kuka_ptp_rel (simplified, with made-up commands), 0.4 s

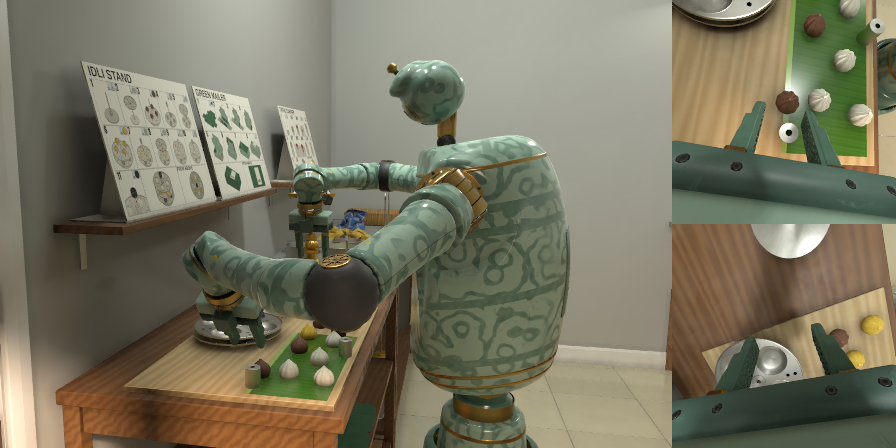R joints 104 59 -93 116 -137 123 111, 450 -311 150, -1 -20 -98, -99 12 -1, 61. L joints 60 67 -56 110 131 -87 -36, 436 240 95, -6 -58 -81, -99 11 0, 42. Torso joints 270. Base. Camera 73 1203 448, 20 -97 -14, -98 -20 1

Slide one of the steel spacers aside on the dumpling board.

R: PTP_REL {A1 11.69, A2 12.11, A3 -9.10, A4 5.03, A5 -10.20, A6 10.60, A7 -16.39}
R: GRIP(45.7)
L: PTP_REL {A1 -5.09, A2 2.66, A3 1.08, A4 -1.53, A5 3.00, A6 3.84, A7 -8.53}
